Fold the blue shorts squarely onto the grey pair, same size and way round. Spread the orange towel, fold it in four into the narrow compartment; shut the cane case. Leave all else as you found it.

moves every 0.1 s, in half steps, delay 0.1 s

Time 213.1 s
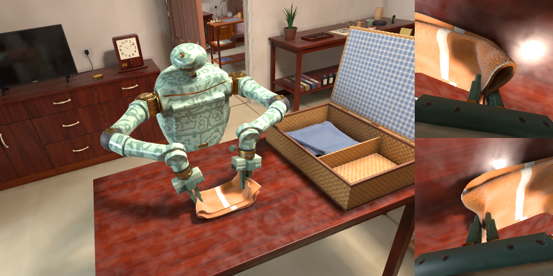C530 R471694459526596488591479535010e391636498 L515693476488596473591522535013e566641550

R498480501497500508500 L501480502502500490500
R498482501495500509500 L501482502503500492500
R498488501 L501488502504500494500
hold
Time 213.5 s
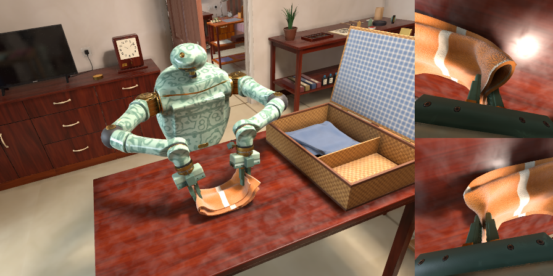C530 R471690459521597485592485536010e393633497 L516689477494597475592515536013e563637548

hold
hold
R501498502
hold
hold
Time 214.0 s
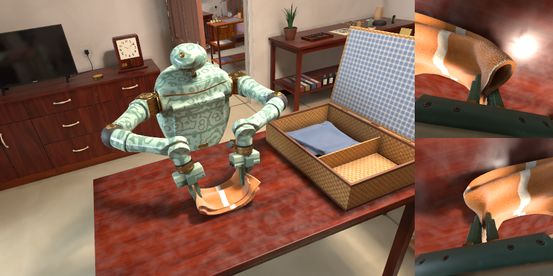C530 R471690459521597485592486536010e393632497 L516689476495597476592514536013e563637548

L502500504
hold
hold
hold
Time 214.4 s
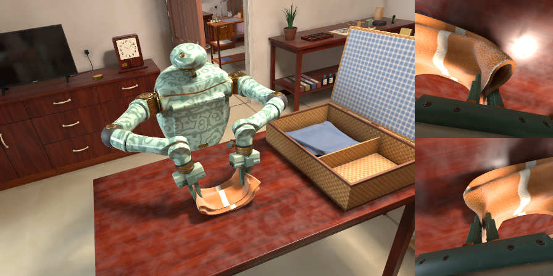C530 R471690459521597485592486536010e393632497 L516689477495597476592514536013e563637548

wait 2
R502482499499502503500 L504482500498500496500
R506466499497502504500 L509466496500502496500
R508460498 L512460497500502496500
R508462498496502502500 L510462497499502494500
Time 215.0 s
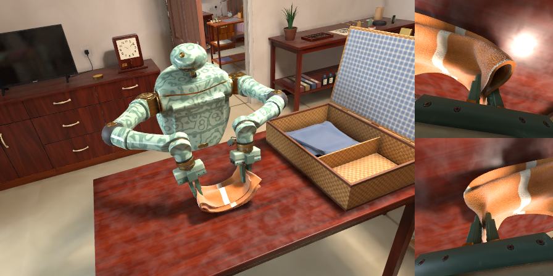C530 R472685459520597484593487535010e394630497 L517685476496597476593513535013e563635548

R510462497 L511462495
R510460497497502504500 L511462495500500496500
R507460497497502504500 L511462495497502495500
R510462497496502502500 L513462496
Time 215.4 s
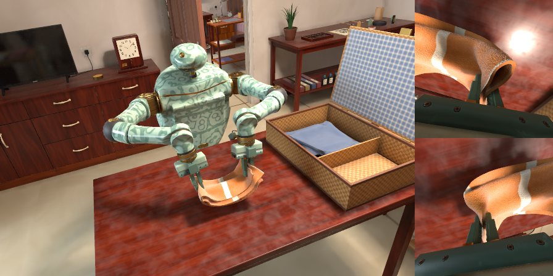C530 R475677458519597482593488534010e397626497 L519676475498597474593511534013e563630548

R520464495496504502500 L522464491499502494500
R527466491496506502500 L532468484498504492500
R531466490496506502500 L536468483497506493500
R532468489496506500500 L536466483497504493500
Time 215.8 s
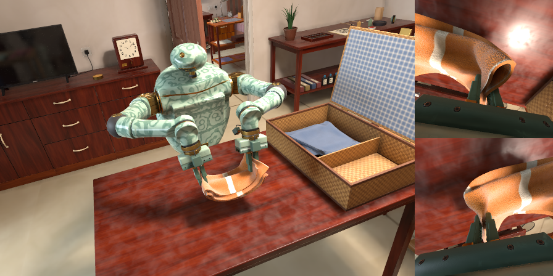C530 R480669457518596480594489531010e402621497 L525669472501596473595508532013e562626548

R532466489494506501500 L537466484497504493500
R531466490494506501500 L536468483497506493500
R531466490496506500500 L538468482497504493500
R532468489496506502500 L536470483497504493500
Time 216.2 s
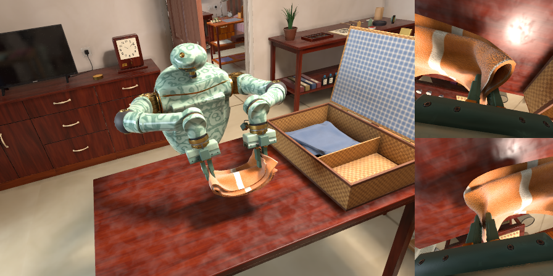C530 R487662454517596476595490528010e410617497 L533662467504595470596505528013e562624548

R531476487495506503500 L537476484497506495500
R533484486495506503500 L539484484496506495500
R533486486495506503500 L540486481496504495500
R533486486494506505500 L539488479496504497500
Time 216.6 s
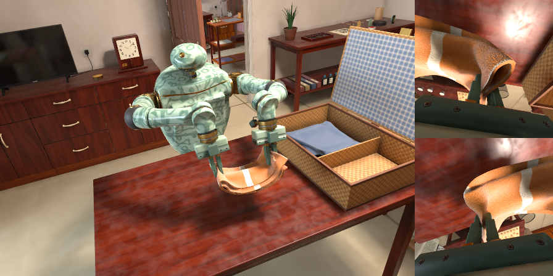C530 R495658451515595474597491525010e420615498 L541658463505594467597504525013e561622548

R531486485494506505500 L537488480496506497500
R531486485493506503500 L536488483494506496500
R532486484493506503500 L538486482494504496500
R531486487493504503500 L537488484496504495500
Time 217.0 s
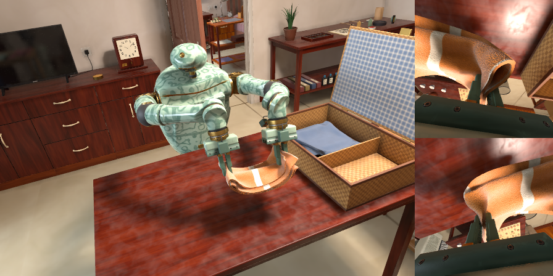C530 R502655448512595470598495521010e432614500 L549655458504593464598504521013e559622548

R518492491 L522492491
R503496496496502502500
L500496500
hold
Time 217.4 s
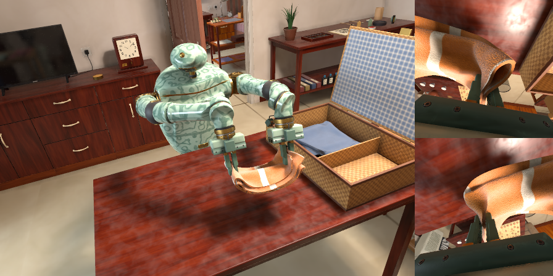C530 R506654447510594467598496520010e439614503 L553654456505593463598503520013e558621547

hold
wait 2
B500501500
B501507502
B503518506
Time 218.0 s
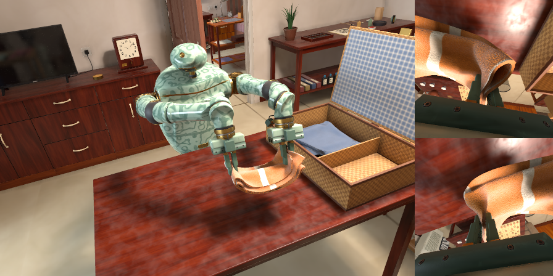C530 R506654447511594467598496520010e439614503 L553654456505593463598503520013e558621547

B504529509
B505539512
B506547514
B507554516
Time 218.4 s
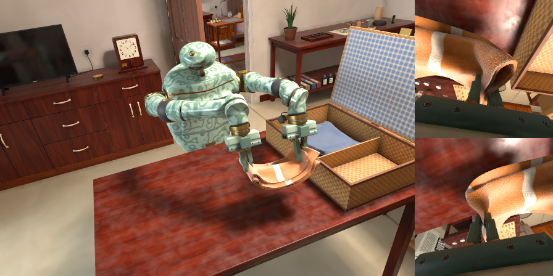C530 R523654451512594467597496523010e454614505 L569654462506593463597503523013e572621552

B508560518
B509563520
B509565520
B508564519
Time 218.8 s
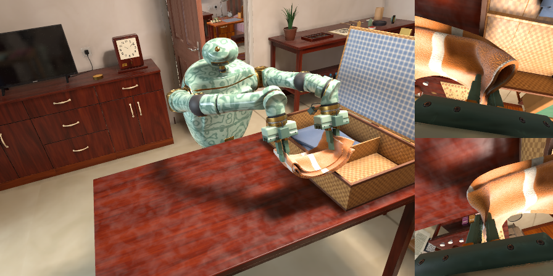C530 R557654461513594468596496528010e486614511 L603654474508593463596503528013e600621565

B508560518
B507556517
B506548515
B506539513
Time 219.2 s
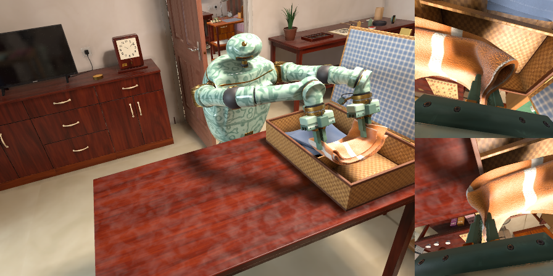C530 R593654474515594469594496533010e518613520 L638654490509593464595503533013e630621580

B504531510
B503520506
hold
hold
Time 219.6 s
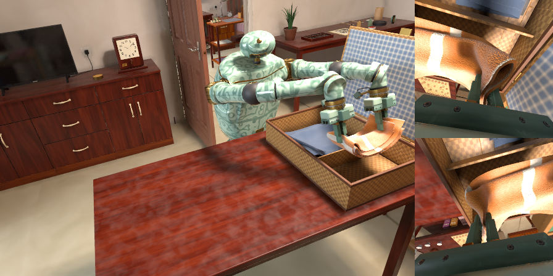C530 R611654481515594469593497535010e535614525 L655654499510593464594503535013e645621588

hold
hold
hold
hold
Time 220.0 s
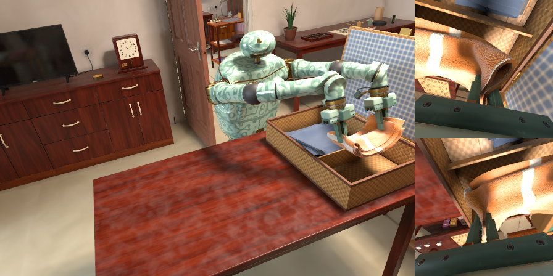C530 R611654481516594469593496536010e535613525 L655654498511593464593503535013e645621588

hold
R499498503 L499498503501500497500
hold
R500508500 L503508501
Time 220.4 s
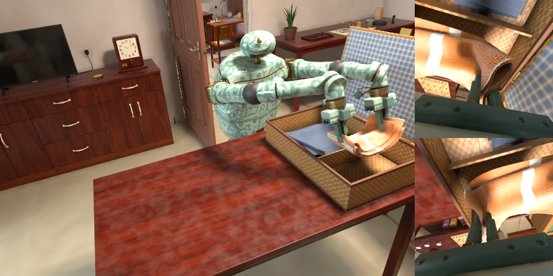C530 R611654481516594469593496536010e535613525 L655654498511593464594503535013e645621588

R501526497499500503500 L504526498500498496500
R503542496498500505500 L505540497
R505546496496498506500 L508544498500498496500
R505544496496498506500 L508544498499498494500
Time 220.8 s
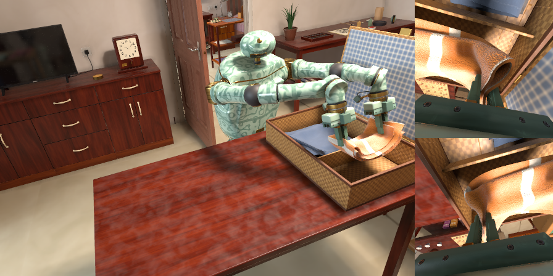C530 R612659481514594469594498535010e537616525 L656659498512593464594501535013e646624588

R502544495498500505500 L507542497499498494500
R502544495498500505500 L506544499501498493500
R501546497 L504546500
R501548497498500505500 L504548500502498495500
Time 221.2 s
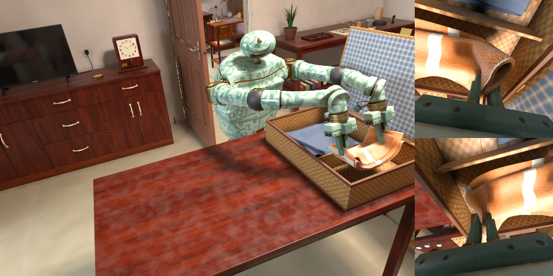C530 R613669480511594468593501536010e540622526 L657669497515592464594498535013e647630589

R498550496498500505500 L504548500
R501550497497498504500 L506550499502500495500
R501548497497498504500 L507550501
R502542499498500505500 L505542502500498496500
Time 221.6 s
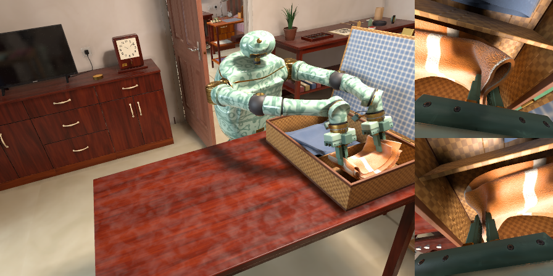C530 R613680479509594467593503536010e541627526 L657680496517592465594496535013e647635588

R499530498 L505532502
R500522500 L506524504501498497500
R500520500497500504500 L506520504
R500520500 L506520504503500496500
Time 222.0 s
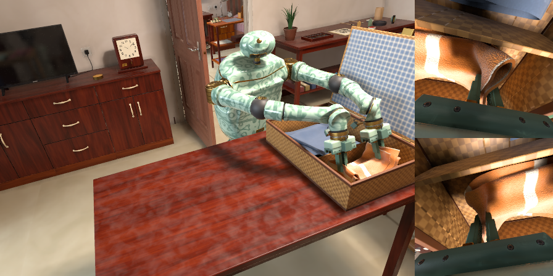C530 R613687479508594467593505536010e543632526 L658687496519592465593495536013e646639588

R500520500 L506522504
R498520501 L504522503
R497520499 L504520503500498496500
R499514498 L504516503
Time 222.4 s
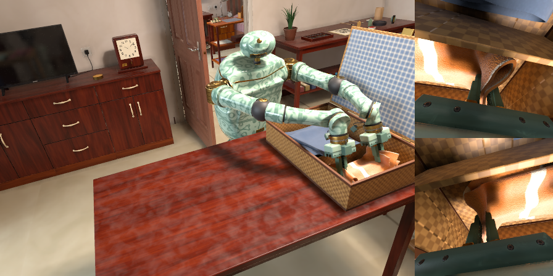C530 R614692479507594466593506536010e544634527 L658692496519592466593494535013e646641588

R500508500
R498502501
hold
R498498501499500503500
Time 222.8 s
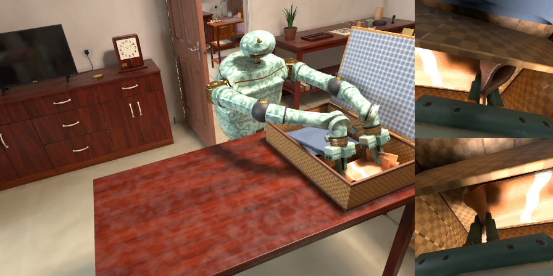C530 R614694479507594466593506536010e544635527 L658694496520592466593493536013e646642588

hold
hold
R497500499499500503510 L504500503502500499510
R497500499498500501508 L504500503503500501507
